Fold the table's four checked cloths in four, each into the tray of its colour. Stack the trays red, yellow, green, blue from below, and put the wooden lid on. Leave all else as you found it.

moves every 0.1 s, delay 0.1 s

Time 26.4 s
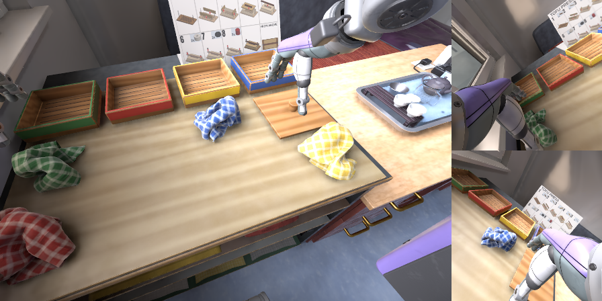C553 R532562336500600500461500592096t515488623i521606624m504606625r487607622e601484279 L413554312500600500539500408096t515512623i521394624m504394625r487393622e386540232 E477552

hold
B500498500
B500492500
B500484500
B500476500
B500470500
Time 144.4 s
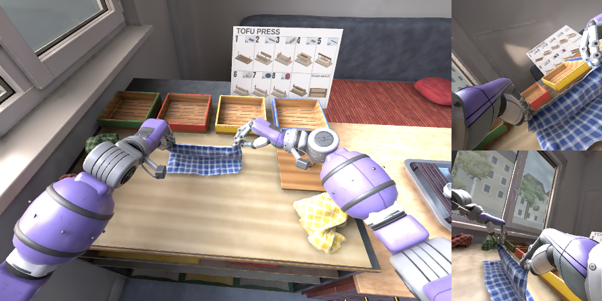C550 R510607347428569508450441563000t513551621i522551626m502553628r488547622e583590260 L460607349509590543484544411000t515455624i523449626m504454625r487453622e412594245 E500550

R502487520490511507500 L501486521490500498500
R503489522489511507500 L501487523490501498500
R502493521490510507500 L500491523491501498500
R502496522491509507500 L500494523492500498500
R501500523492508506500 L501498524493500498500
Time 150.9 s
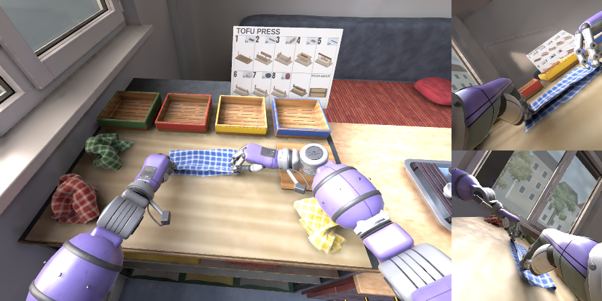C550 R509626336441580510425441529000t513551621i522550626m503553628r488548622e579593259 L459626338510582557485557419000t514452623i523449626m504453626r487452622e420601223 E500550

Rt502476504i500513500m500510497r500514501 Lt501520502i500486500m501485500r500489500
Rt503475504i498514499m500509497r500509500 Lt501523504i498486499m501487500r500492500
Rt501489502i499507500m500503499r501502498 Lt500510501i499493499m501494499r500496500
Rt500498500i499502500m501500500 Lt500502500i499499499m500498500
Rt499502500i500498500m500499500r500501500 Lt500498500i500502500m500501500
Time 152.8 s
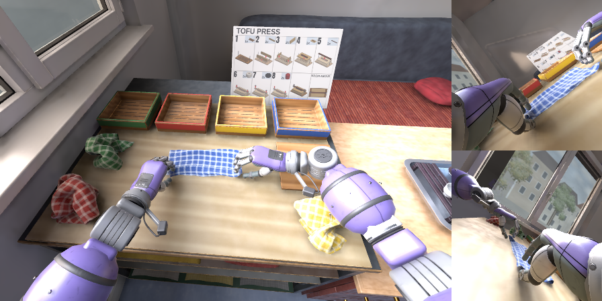C550 R514626334441580511425441529020t515530624i521564625m504565625r487565622e582593256 L458626332510582557485557420020t515471624i521436625m504435625r487435622e419600217 E500550

R507499499500501499500t500490500i500510500m500509500r500509500e509496498 L497499495499501500500t500510500i500491500m500491500r500490500
R506495499499504494500i500507500r500507500e516492498 L496495497494502501500t500509500i500493500
R505489500497507488500t500494500e522487498 L495491498489503502500t499508500
R504480500497508485500 L494483499487503503500
R504473500498508485500t500499500 L493477499487504503500t500501500
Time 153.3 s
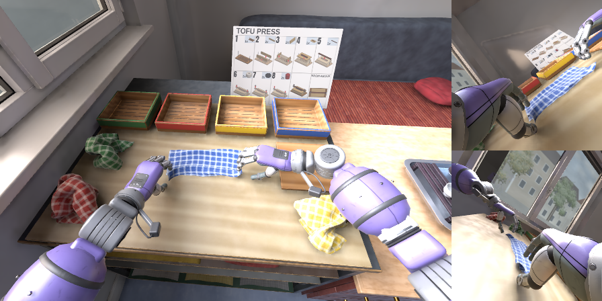C550 R518625333448585512422448534039t515520624i521574625m504574625r487575622e589590254 L456625329510586550482551416039t515481624i521426625m504426625r487425622e412596218 E500550

R504468500498508485500 L492471499486504503500t500499500e463472532
R503466501497508486500 L492470499487504503500e468471532
R503469502498507489500 L493473500489503502500
R502477501498506492500 L494480500492502501500
R501488500 L497489500495501501500
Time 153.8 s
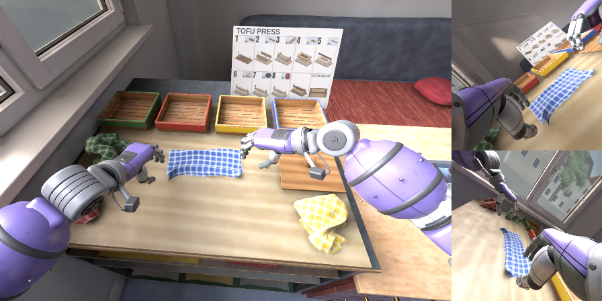C550 R521611334472595514417469546041t515519624i521574625m504574625r487575622e598579259 L453613328508595531475532408040t515481624i521426625m504426625r487425622e396584233 E500550

hold
R500500500500500500500 L500500501500500500500
hold
R500500500 L500500500
R499500501t500498500i500503500m500503500r500503500
R491500503500498499500
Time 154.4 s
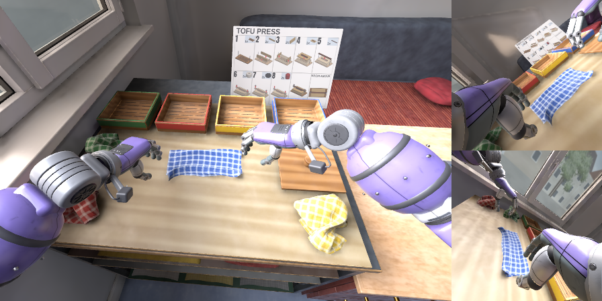C550 R521606334477596513417474549041t515519624i521574625m504574625r487575622e599577260 L451609328507597525474526407040t515481624i521426625m504426625r487425622e394581236 E500550

R482500506499495497500t500498500
R471501510498491496500
R464502512498489495500t500499500
R462503512499488494500
R464503512499488494500
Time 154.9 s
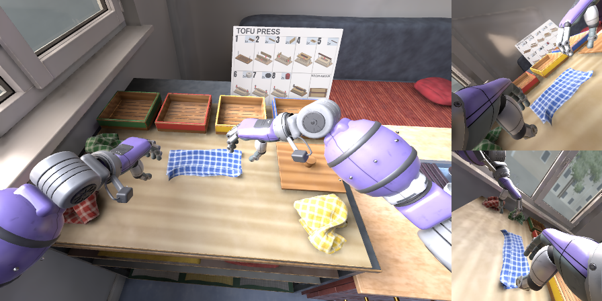C550 R511607337481598509411479541045t515517624i521577625m504577625r487578622e589578270 L451609328507597525474526407040t515481624i521426625m504426625r487425622e394582236 E500550

R467504511498489494500
R469505510498489494500
R472507509498488494500
R476508509499489495500
R478510508499490495500
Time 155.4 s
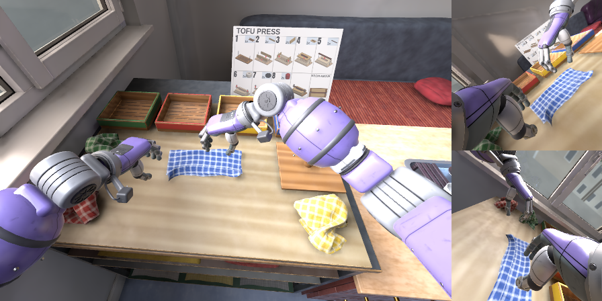C550 R494609343490600502403490521046t515516624i521577625m504577625r487578622e571574285 L451609328507597525474526407040t515481624i521426625m504426625r487425622e394582236 E500550

R480513506499491495500
R483520506500493496500
R486527505500495496500
R490527503500496497500
R493520502500497498500
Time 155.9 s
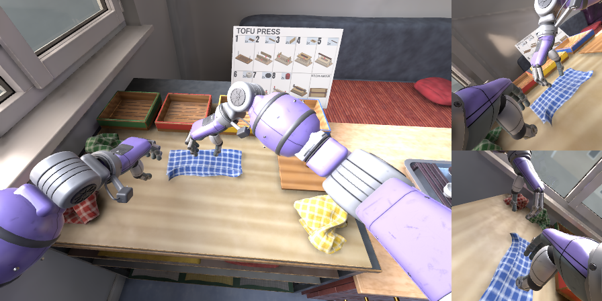C550 R485619346498600500400498507046t515516624i521577625m504577625r487578622e555571290 L451609328507597525474526407040t515481624i521426625m504426625r487425622e394582236 E500550

R497512501
hold
hold
hold
R500502500
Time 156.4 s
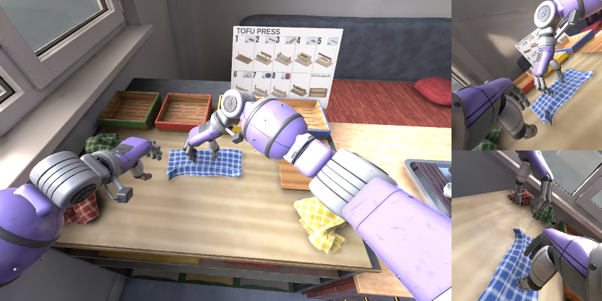C550 R483624347500600500400500504046t515516624i521577625m504577625r487578622e551571290 L451609328507597525474526407040t515481624i521426625m504426625r487425622e394582236 E500550

R500504500
R500506500
R500506501
R500506500
R499505500
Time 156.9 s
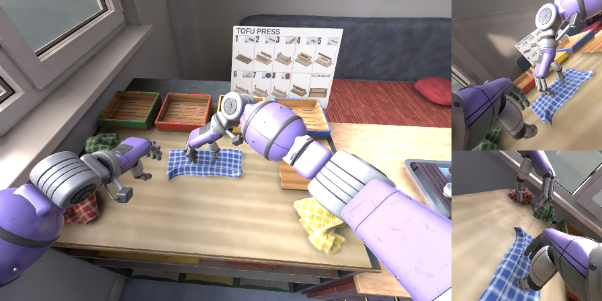C550 R483626347500600499400500504046t515516624i521577625m504577625r487578622e550572290 L451609328507597525474526407040t515481624i521426625m504426625r487425622e394582236 E500550

R500506500
R500506500
R500506500
R500506500
R500500500
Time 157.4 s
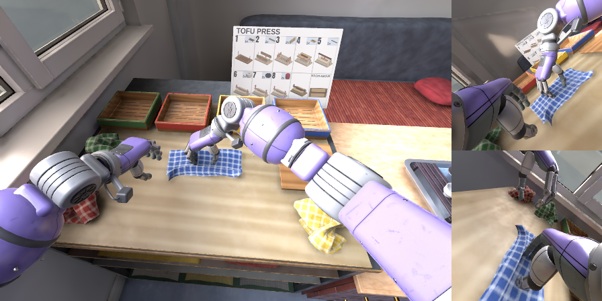C550 R483629347500600500400500504046t515516624i521577625m504577625r487578622e549573290 L451609328507597525474526407040t515481624i521426625m504426625r487425622e394582236 E500550

hold
Rm500501500
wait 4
R500501500
R500502500
R500503500
Rt500501500r500499500
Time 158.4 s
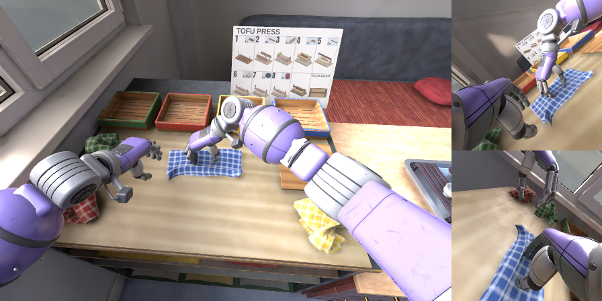C550 R483629347500600500400500504046t515516624i521577625m504577625r487578622e549573290 L451609328507597525474526407040t515481624i521426625m504426625r487425622e394582236 E500550

R501504500t500505500i500495500m500496500r500495500
hold
R501503500m500496500r500494500
Rt500505500i500495500m500496500r500494500
Rm500496500r500494500
Rt500504500i500495500m500496500r500494500
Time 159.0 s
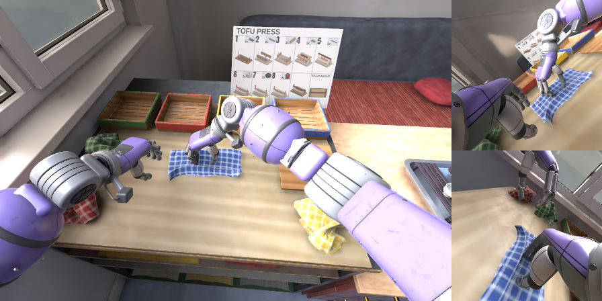C550 R483629347500600500400500504039t515519624i521573625m504573625r487572622e549573290 L451609328507597525474526407040t515481624i521426625m504426625r487425622e394582236 E500550

Rt500505500i500495500m500496500r500494500
Ri500495500m500496500r500494500
Rt500505500i500495500m500496500r500494500
Rt500506500i500495500m500496500r500494500
Rt500506500i500495500m500496500r500494500
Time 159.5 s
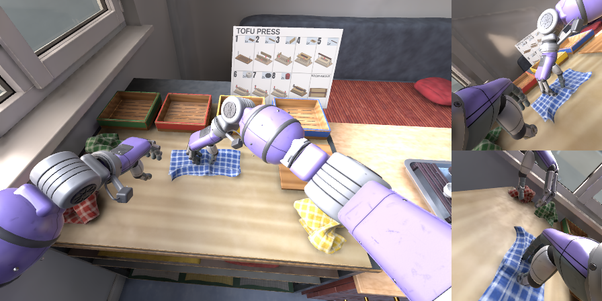C550 R483629347500600500400500504029t515523625i521567625m504566625r487562622e549573290 L451609328507597525474526407040t515481624i521426625m504426625r487425622e394582236 E500550

Rt500506500i500495500m500496501r500494500
Rt500507500i500494500m500496501r500494500
R500503500t500507500i500494500m500495500r500494500
Rt500507499i500493499m500494499r500494499
Rt500508499i500493499m500494499r500494499
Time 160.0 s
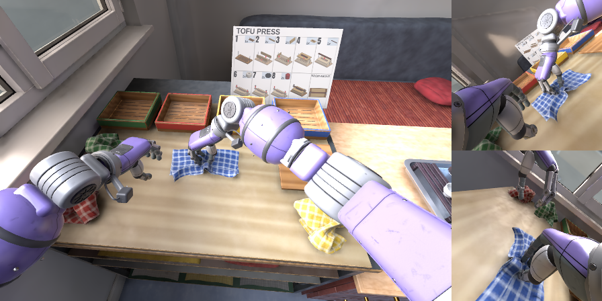C550 R483629347500600500400500504016t515530625i521560626m504560626r487553622e549573290 L451609328507597525474526407040t515481624i521426625m504426625r487425622e394582236 E500550

Rt500507500i500494500m500495500
Ri500495500m500496500
Rt501501499i500495499m500496500
Ri500493498m500495500
Rm500495500
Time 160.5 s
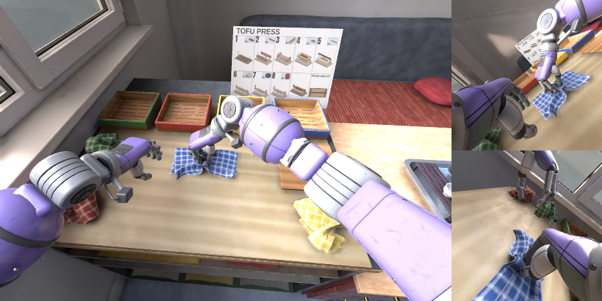C550 R483629347500600500400500504003t514535625i521552626m504553625r487547621e549573290 L451609328507597525474526407040t515481624i521426625m504426625r487425622e394582236 E500550

Rm500495500
Rt501512497i499496499m500499499
Rt503529489i498488494m501495496
R501503499t506542478i498479488m501491493
Rt507543476i498477486m501489493
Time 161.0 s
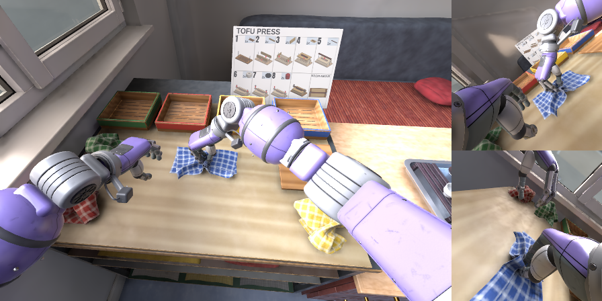C550 R483629347500600500400500504000t514535624i520550625m504549625r487547621e549573290 L451609328507597525474526407040t515481624i521426625m504426625r487425622e394582236 E500550

R500503500i500476487
Rt506540477
Rt506540477m502487493
Ri497475487
Rt506541477
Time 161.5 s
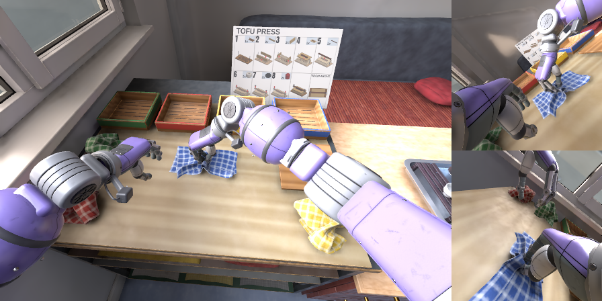C550 R483629347500600500400500504000t515537624i521551625m503551625r487547621e549573290 L451609328507597525474526407040t515481624i521426625m504426625r487425622e394582236 E500550

hold
Ri497475486m504487493
Ri497474486
Rt506542476
R501502500
R501498500500501500500m504486493
R501492500500502500500
R501484500500502501500
